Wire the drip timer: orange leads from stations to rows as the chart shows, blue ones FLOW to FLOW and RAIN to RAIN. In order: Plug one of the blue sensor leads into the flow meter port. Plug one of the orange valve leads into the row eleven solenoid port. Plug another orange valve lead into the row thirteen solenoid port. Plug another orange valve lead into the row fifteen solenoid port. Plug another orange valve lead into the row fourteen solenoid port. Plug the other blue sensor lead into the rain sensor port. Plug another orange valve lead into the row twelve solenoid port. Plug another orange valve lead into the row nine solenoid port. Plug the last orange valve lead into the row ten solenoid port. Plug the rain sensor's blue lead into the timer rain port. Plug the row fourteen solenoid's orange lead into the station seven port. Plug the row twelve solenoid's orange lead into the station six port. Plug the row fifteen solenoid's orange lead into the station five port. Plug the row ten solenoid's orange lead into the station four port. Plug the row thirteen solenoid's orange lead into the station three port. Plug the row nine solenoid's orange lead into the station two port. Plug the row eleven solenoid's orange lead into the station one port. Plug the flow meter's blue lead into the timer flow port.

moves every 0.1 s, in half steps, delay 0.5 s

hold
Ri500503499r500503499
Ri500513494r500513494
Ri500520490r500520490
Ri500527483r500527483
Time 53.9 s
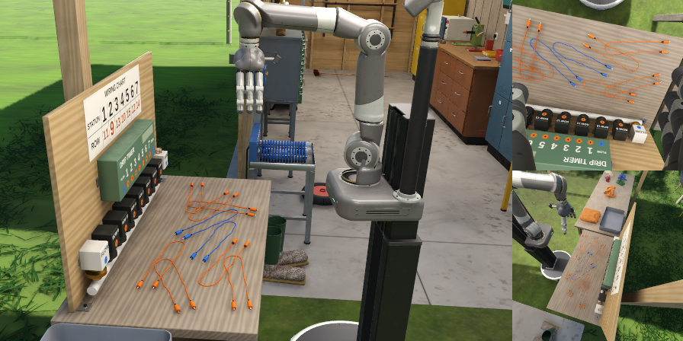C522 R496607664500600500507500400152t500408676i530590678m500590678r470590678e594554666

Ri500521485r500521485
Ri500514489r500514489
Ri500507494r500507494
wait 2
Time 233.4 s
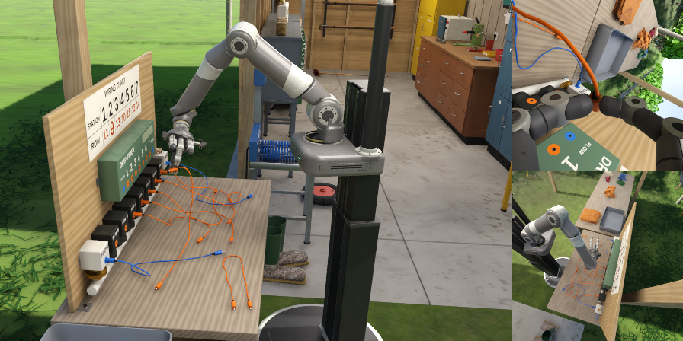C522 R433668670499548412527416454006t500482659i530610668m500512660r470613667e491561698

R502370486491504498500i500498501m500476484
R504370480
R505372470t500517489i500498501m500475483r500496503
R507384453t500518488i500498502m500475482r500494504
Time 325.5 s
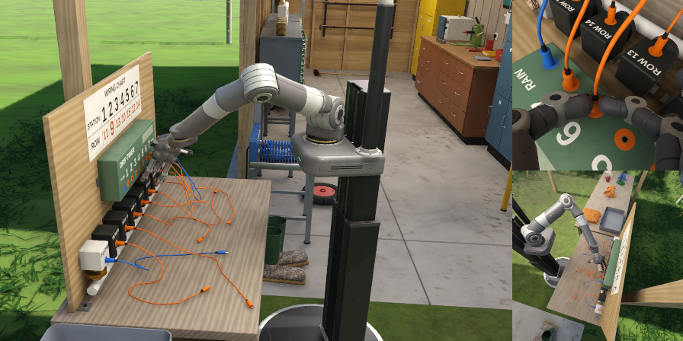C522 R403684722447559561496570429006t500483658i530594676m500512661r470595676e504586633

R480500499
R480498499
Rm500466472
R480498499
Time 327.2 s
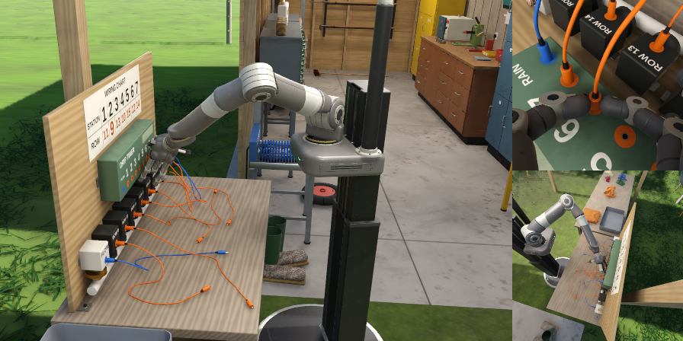C522 R401684721447559561497570429013t500479659i530594676m500515661r470595676e504585633

R588484497t500501500
R588490497497500497500i500505496
R588500499492496493500r500502498
R578526504485484484500
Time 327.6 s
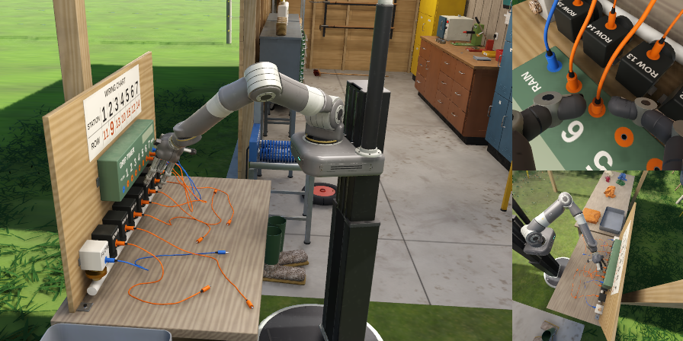C522 R408683721447559561497570429022t500476658i530613666m500521660r470615664e509584630

R569554509476474476500
R560568510473466474500r500503497
R556568509473462474500
R557564507474458475500e418490570
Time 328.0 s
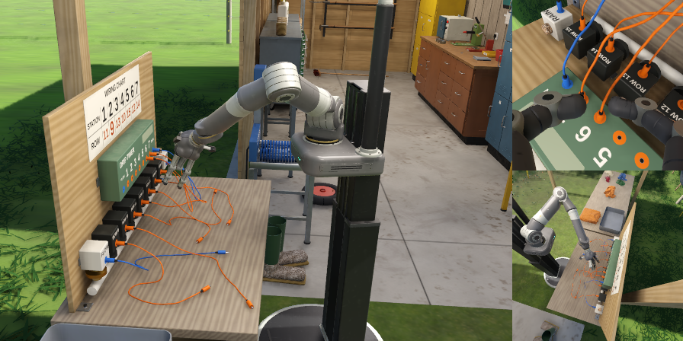C522 R430679720447561559498569427022t500476657i530625657m500521660r470622659e525580622

R554562507476456479500
R552562510476456482500r500504496
R550560509476456482500
R547558509475454483500
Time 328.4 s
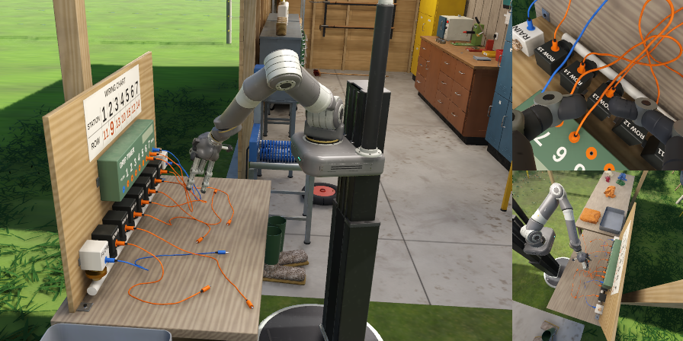C522 R445691721449577537524554420021t500477657i530625657m500521660r470622659e516573632

R547558509473454485500
R545558510473454485500
R545558510471456485500
R546558508469456487500
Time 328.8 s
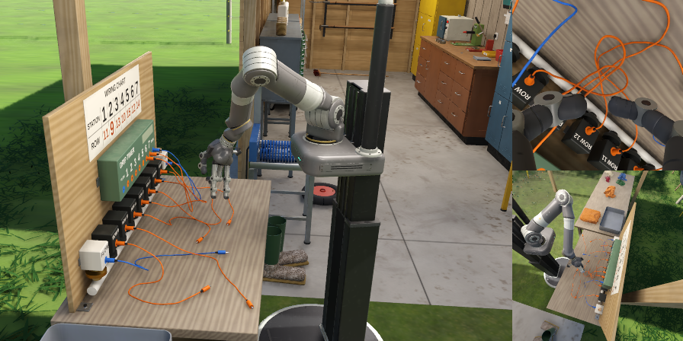C522 R455703721453588510553537424021t500477657i530625657m500521660r470622659e502575643

R545556510469458487500e449578601
R540552508469462487500e460578589
R536546507471468488500e470570577
R526534504478476492500e483552559
